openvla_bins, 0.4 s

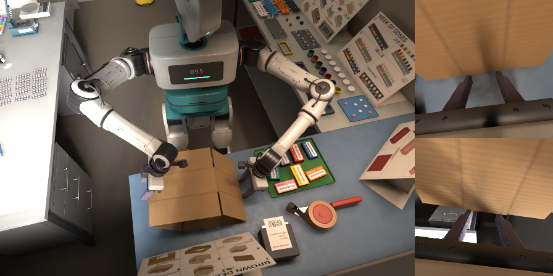R -236 191 985, -42 54 73, 13 83 -54, 60. L 154 219 1129, -27 55 79, -14 -83 54, 60. Base. Camera 1086, -1 -54 -84

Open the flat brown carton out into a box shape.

177 109 124 127 128 132 119 141 125 129 123 101 149 119 128 128 128
